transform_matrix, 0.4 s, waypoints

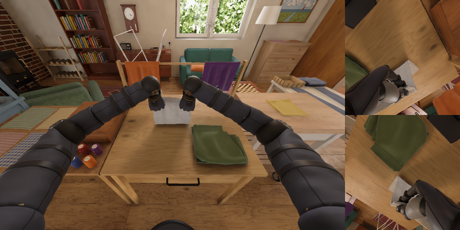R 681 -93 1069, 94 -1 -34, -34 0 -94, 0, tips 16 37 125, 21 49 125, 7 48 126, -12 47 122, -27 49 109. L 682 96 1070, 94 -1 -34, 34 0 94, 0, tips 16 -39 125, 21 -52 126, 6 -48 126, -12 -48 122, -28 -50 109. Base. Head 0 41. Camera 134 0 1439, 75 0 -66, 0 -100 0
right matrix: -0.010 -0.341 0.940 0.681 -1.000 -0.001 -0.011 -0.093 0.005 -0.940 -0.341 1.069; gripper: 0.000; thumb: 0.016 0.037 0.125; index: 0.021 0.049 0.125; middle: 0.007 0.048 0.126; ring: -0.012 0.047 0.122; little: -0.027 0.049 0.109
left matrix: 0.012 0.336 0.942 0.682 1.000 -0.004 -0.012 0.096 0.000 0.942 -0.336 1.070; gripper: 0.000; thumb: 0.016 -0.039 0.125; index: 0.021 -0.052 0.126; middle: 0.006 -0.048 0.126; ring: -0.012 -0.048 0.122; little: -0.028 -0.050 0.109
base: 0.000 0.000 0.000
head: 0.000 0.722

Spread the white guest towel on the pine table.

right matrix: -0.009 -0.443 0.896 0.623 -1.000 0.006 -0.007 -0.092 -0.002 -0.896 -0.443 1.013; thumb: 0.020 0.076 0.104; index: 0.018 0.028 0.114; middle: 0.005 0.037 0.119; ring: -0.012 0.046 0.121; little: -0.028 0.050 0.109
left matrix: 0.014 0.441 0.897 0.624 1.000 -0.005 -0.013 0.098 -0.001 0.898 -0.441 1.012; thumb: 0.020 -0.079 0.104; index: 0.019 -0.031 0.116; middle: 0.005 -0.037 0.119; little: -0.028 -0.049 0.109
